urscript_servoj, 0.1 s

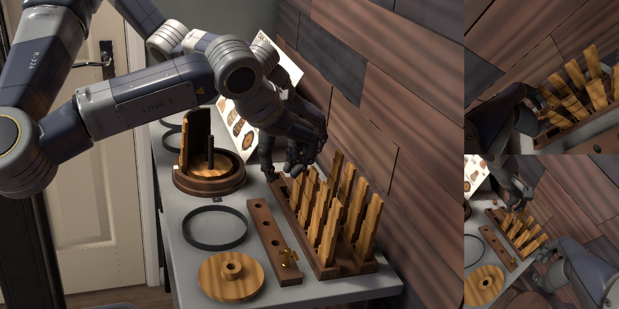R joints 102 57 -85 110 71 -69 -18, 398 -371 274, 0 0 -100, 94 34 0, 26, tips 15 26 124, 24 67 125, 6 67 125, -10 40 66, -21 39 59. L joints -24 46 -43 57 -3 -75 62, 535 -140 172, 0 -1 -100, -100 1 0, 23, tips 14 -28 124, 24 -66 125, 7 -66 125, -10 -40 66, -21 -39 59. Torso joints 788. Base. Camera 149 -1027 703, 21 84 -50, 97 -23 3
servoj([1.7859, 0.9943, -1.4837, 1.9236, 1.2351, -1.2124, -0.3136]) # right
rq_move(187) # right
set_thumb([0.015, 0.026, 0.124]) # right
set_index([0.024, 0.067, 0.125]) # right
set_middle([0.006, 0.067, 0.125]) # right
set_ring([-0.010, 0.040, 0.066]) # right
set_little([-0.021, 0.039, 0.059]) # right
servoj([-0.4145, 0.8027, -0.7531, 1.0016, -0.0458, -1.3031, 1.0857]) # left
rq_move(193) # left
set_thumb([0.014, -0.028, 0.124]) # left
set_index([0.024, -0.066, 0.125]) # left
set_middle([0.007, -0.066, 0.125]) # left
set_ring([-0.010, -0.040, 0.066]) # left
set_little([-0.021, -0.039, 0.059]) # left
set_torso([0.788])
set_base([0.000, 0.000, 0.0000])

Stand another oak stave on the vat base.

set_thumb([0.015, 0.027, 0.124]) # right
set_little([-0.021, 0.039, 0.060]) # right
servoj([-0.4218, 0.7901, -0.7580, 0.9678, -0.0618, -1.2675, 1.1020]) # left
rq_move(215) # left
set_thumb([0.015, -0.032, 0.124]) # left
set_index([0.024, -0.061, 0.125]) # left
set_middle([0.007, -0.062, 0.125]) # left
set_ring([-0.010, -0.041, 0.065]) # left
set_little([-0.022, -0.039, 0.059]) # left
